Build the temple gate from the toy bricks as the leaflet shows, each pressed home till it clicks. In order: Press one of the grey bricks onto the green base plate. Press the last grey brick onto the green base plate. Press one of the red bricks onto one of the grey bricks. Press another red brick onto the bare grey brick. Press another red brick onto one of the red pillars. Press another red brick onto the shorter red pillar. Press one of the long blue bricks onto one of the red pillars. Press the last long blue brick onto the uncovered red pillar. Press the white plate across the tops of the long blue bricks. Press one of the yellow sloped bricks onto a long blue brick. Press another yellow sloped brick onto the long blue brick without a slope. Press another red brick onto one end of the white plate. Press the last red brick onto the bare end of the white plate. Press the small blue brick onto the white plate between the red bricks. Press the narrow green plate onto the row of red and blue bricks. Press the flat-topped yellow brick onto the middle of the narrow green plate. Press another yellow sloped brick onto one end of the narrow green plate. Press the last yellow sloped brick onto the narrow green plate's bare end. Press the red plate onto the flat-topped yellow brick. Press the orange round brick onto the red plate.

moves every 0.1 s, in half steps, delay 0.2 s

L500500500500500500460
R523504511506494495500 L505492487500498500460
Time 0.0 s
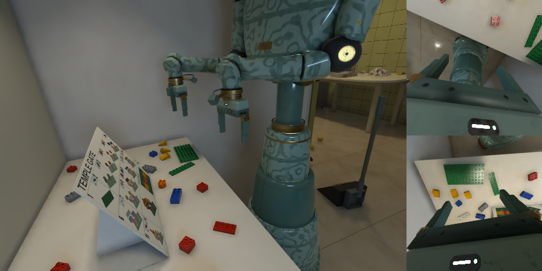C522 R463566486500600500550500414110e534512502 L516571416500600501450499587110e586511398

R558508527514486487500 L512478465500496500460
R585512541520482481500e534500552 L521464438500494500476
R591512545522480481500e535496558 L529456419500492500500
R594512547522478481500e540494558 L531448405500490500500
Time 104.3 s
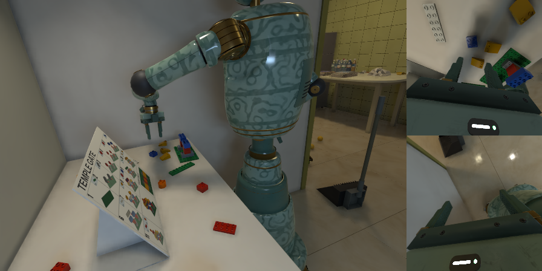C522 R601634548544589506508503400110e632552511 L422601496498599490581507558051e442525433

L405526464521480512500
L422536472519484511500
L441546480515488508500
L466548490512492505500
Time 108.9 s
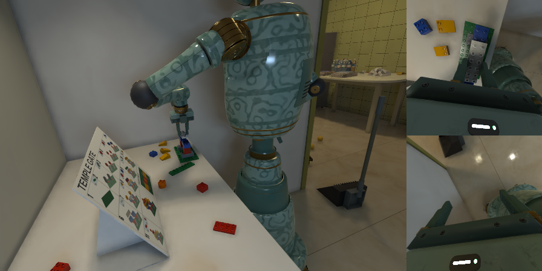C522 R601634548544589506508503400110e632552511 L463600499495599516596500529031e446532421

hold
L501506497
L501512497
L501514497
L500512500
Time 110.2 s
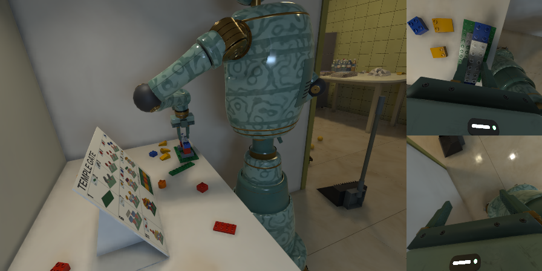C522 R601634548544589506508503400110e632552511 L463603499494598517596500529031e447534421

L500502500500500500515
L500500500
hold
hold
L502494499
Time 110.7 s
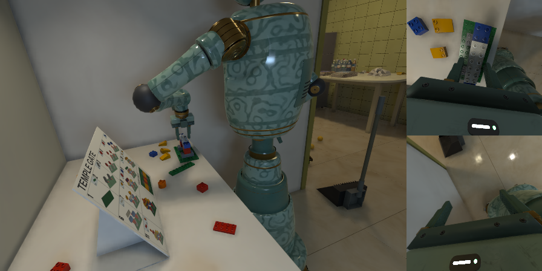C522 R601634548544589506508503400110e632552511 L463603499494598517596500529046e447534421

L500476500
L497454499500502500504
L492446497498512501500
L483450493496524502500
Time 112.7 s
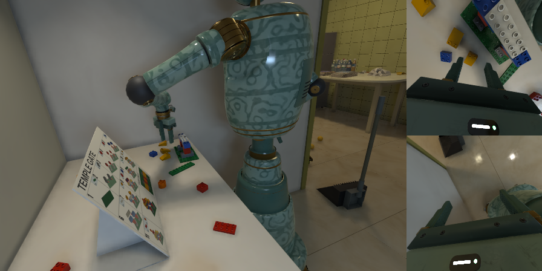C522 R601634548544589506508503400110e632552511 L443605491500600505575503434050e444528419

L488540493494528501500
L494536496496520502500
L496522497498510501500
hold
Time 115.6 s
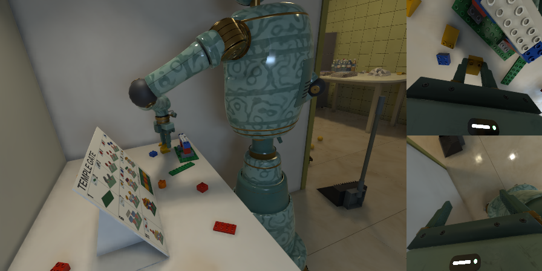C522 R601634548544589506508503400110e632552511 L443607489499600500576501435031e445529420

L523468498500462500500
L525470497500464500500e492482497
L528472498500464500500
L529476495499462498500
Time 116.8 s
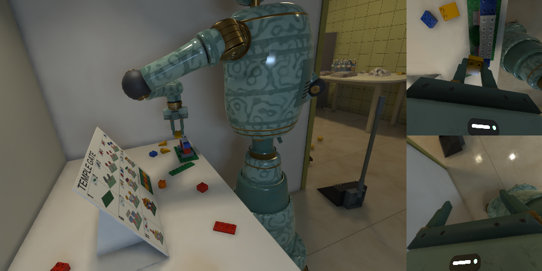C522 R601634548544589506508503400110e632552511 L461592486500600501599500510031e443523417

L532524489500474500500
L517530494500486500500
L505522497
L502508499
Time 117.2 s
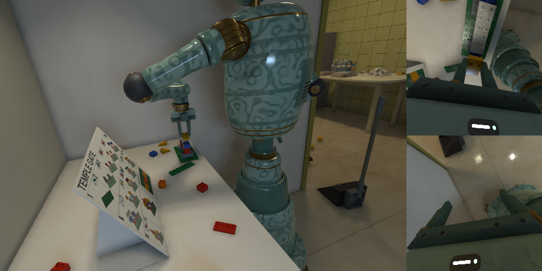C522 R601634548544589506508503400110e632552511 L468596483500600500596500529031e444526416

hold
hold
L499508498
L501516497501500502500
L502516499
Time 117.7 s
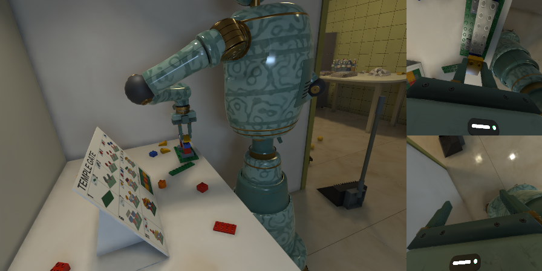C522 R601634548544589506508503400110e632552511 L468597483500600500596500529031e444526416

L501512502
L499508503
hold
L500506500
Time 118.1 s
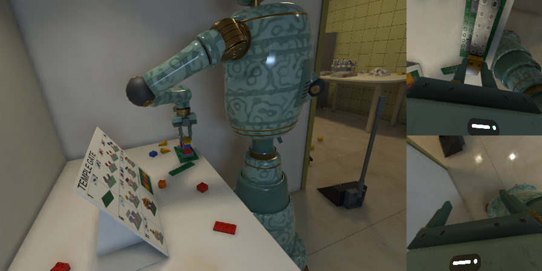C522 R601634548544589506508503400110e632552511 L468601483499600501596500529031e445528416

L500510500
L500514500
L500518500
L499518498
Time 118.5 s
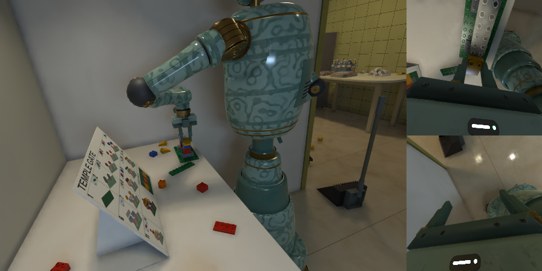C522 R601634548544589506508503400110e632552511 L468602483499600501596500529031e445529417

L499522498
hold
hold
L501512497
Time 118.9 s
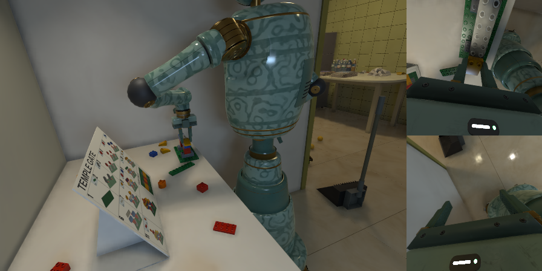C522 R601634548544589506508503400110e632552511 L468602483500600500596500529031e445529417

L501502497500500500516
L501500497
hold
L500498500
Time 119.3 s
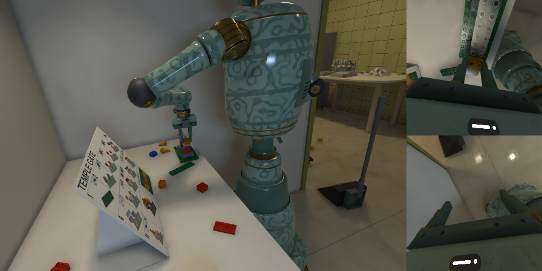C522 R601634548544589506508503400110e632553511 L468602483500600500596500529046e445529416

L501494502
L499474503
L497452504502502499504
L481444516500514500500
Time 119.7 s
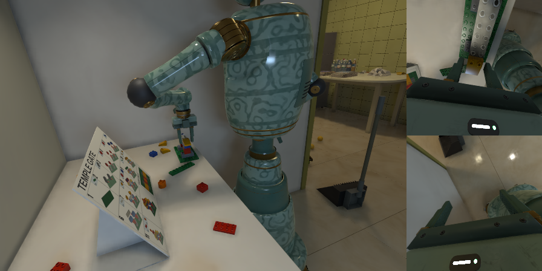C522 R601634548544589506508503400110e632552511 L468602483500600500596500529047e445528416

L465452528500526500500
L456466537500534500500
L456478537500538500500
L458490532498540501500
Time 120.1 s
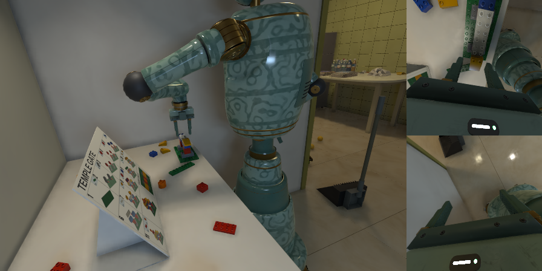C522 R601634548544589506508503400110e632552511 L463591487500600501599500517051e442522419

L457496530498540501500
L457504526500538500500
L459510525501538502500
L461514521501538502500
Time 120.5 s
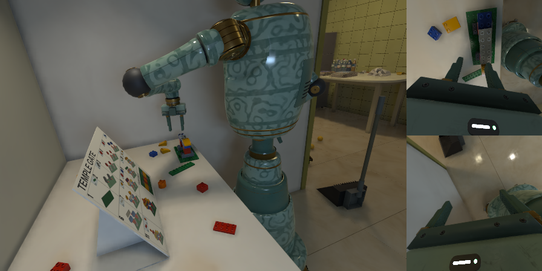C522 R601634548544589506508503400110e632552511 L454589494500600500599500488051e441522424

L461516521501538502500
L463520520500538500500
L465524519500538500500
L468528520501538502500
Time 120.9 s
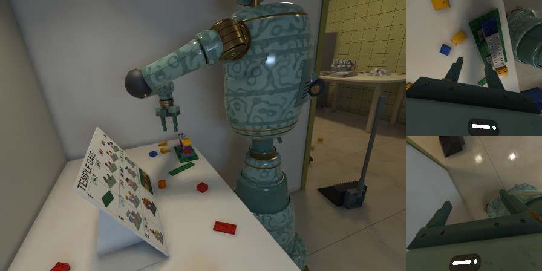C522 R601634548544589506508503400110e632552511 L446592499500600501592500462051e442524428

L468532520501538502500
L469536519498540501500
L471542519498540501500
L476548519501538502500
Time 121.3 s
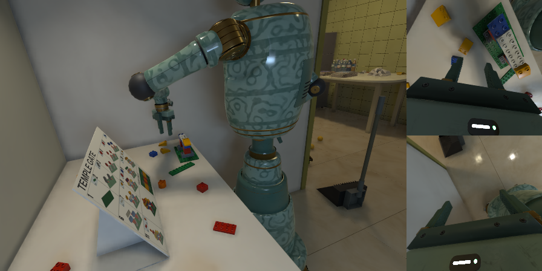C522 R601634548544589506508503400110e632552511 L439599503500600500579500438051e443527433

L480554514501536502500
L488552508501528502500
L495544503500518500500
L498524501
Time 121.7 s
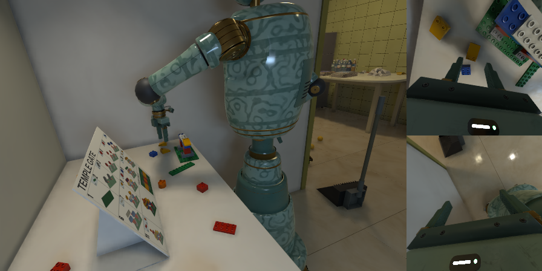C522 R601634548544589506508503400110e632552511 L435608506500600500561500421051e445532438

L500508500501502502500
hold
hold
L499510498
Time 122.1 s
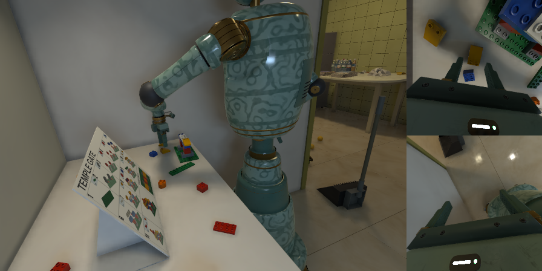C522 R601634548544589506508503400110e632552511 L434614507500600500555500416051e447534440

L498522496500498500500
L498532496
L499534498500498500500
L500530500
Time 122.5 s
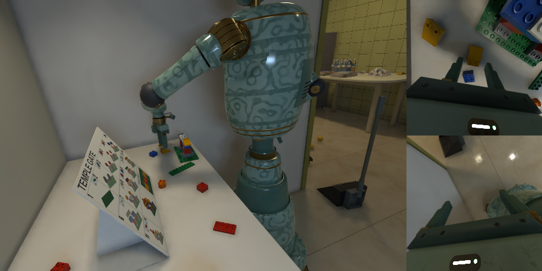C522 R601634548544589506508503400110e632552511 L434617506500600500555500417051e448536440

L500520500
hold
hold
L500500500
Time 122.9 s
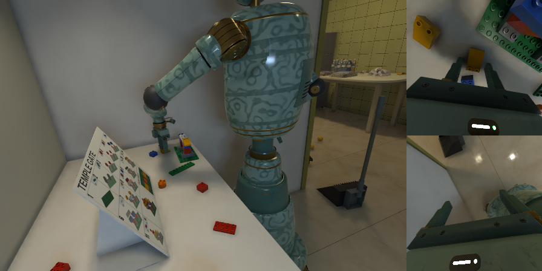C522 R601634548544589506508503400110e632552511 L433622506500600500556500417051e450538441

L500500500500500500460
L500500500500500500460
L500500500500500500467
hold
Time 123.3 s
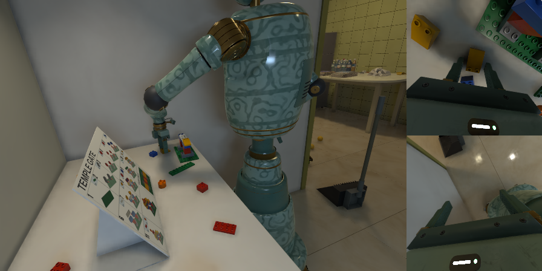C522 R601634548544589506508503400110e632552511 L433622506500600500556500417031e450538442

L500486500
L500462500
L503444501500492500500
L510438506500480500500
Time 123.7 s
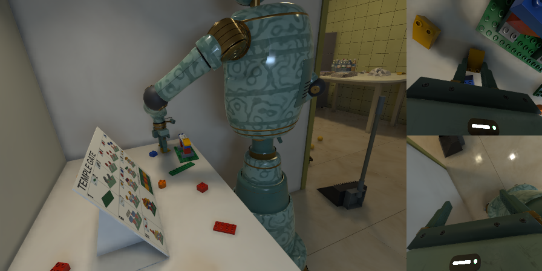C522 R601634548544589506508503400110e632552511 L433619506500600500556500417031e449537440

L515444508500468500500
L516452510500462500500
L516460510499462498500
L516462510499462498500
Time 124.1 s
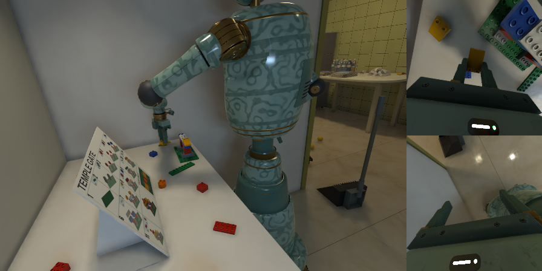C522 R601634548544589506508503400110e632552511 L436608508499600500571501430031e446532438

L518466509500462500500
L520468508500462500500
L520470508502462499500
L521472507501462497500
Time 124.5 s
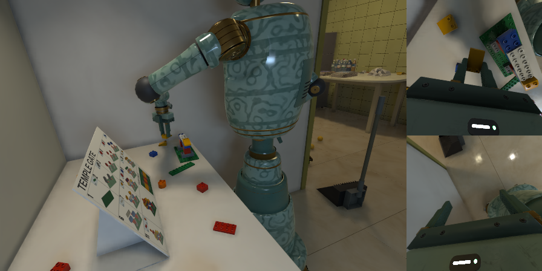C522 R601634548544589506508503400110e632552511 L439600510499600500588501452031e444529439

L523474506499460498500
L526476507500460500500
L530476507500460500500
L530478507500462500500
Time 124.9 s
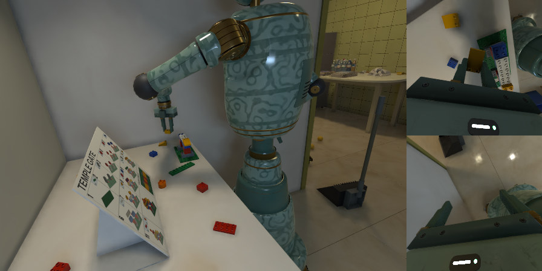C522 R601634548544589506508503400110e632552511 L444595511500600500598500478031e443527439

L534484506499462498500
L538492506499462498500
L542498508500460500500
L546506511500462500500
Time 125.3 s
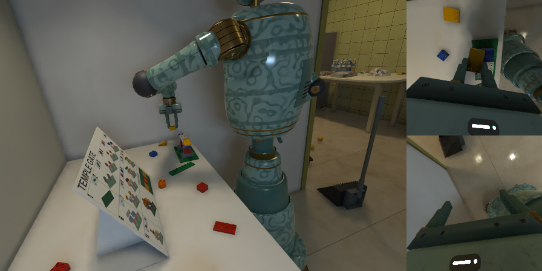C522 R601634548544589506508503400110e632552511 L451592512500600500600500506031e443525441

L540518509500468500500
L525532506502480499500
L509530500502492499500
L504516498
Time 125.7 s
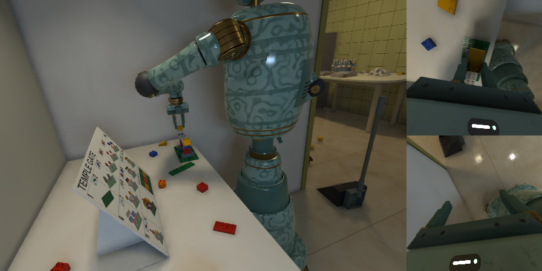C522 R601634548544589506508503400110e632552511 L459595514500600500596500528031e444527444

L500502500500500500500
hold
hold
L500506500498498501500
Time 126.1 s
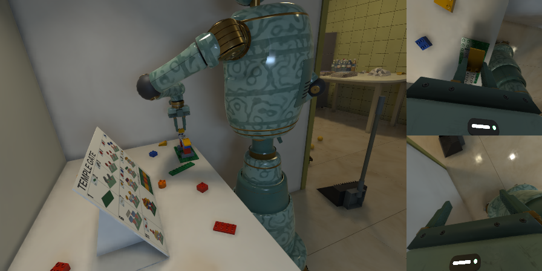C522 R601634548544589506508503400110e632552511 L459597514500600500596500529031e445528444

L500514500
L500516500
L499512498
L501506497
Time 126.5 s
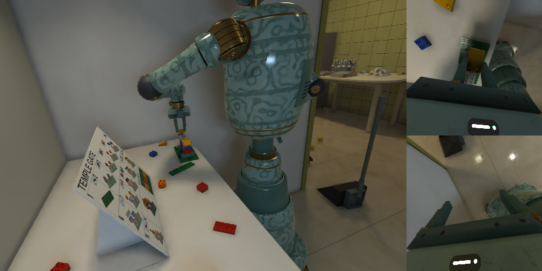C522 R601634548544589506508503400110e632552511 L459599514500600499595500530031e445529445

L501504497
L500506500
L500510500
L500514500
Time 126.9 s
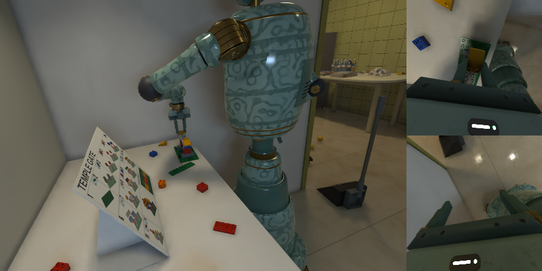C522 R601634548544589506508503400110e632552511 L459601514500600499596500530031e446530444

L500520500
L500520500
L500522500
L499524498
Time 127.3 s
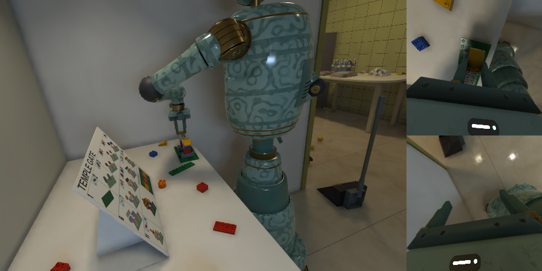C522 R601634548544589506508503400110e632552511 L459602514500600499596500530031e446531445

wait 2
L499512498
L499502498500500500516
L500500500
hold
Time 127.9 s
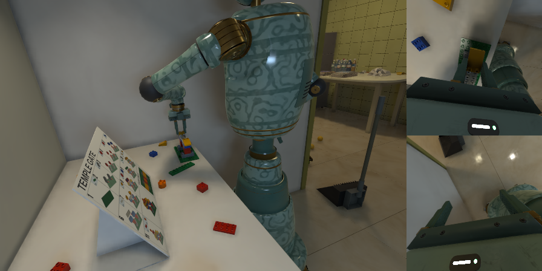C522 R601634548544589506508503400110e632553511 L459602514500600499596500530031e446531445

L502498499
L502494499
L500474500
L499452494500500500504
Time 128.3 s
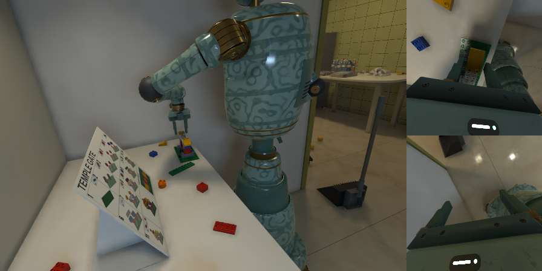C522 R601634548544589506508503400110e632553511 L459602514500600499596500530047e446531445

L501452457
L504468418
L505480391500496500500
L506484384500494500500
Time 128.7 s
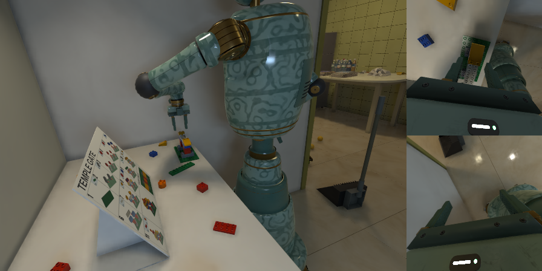C522 R601634548544589506508503400110e632552511 L459594508500600500596500530051e442525436

L508492385499488498500
L511498381497482499500
L514506382498478501500
L516516383500478500500
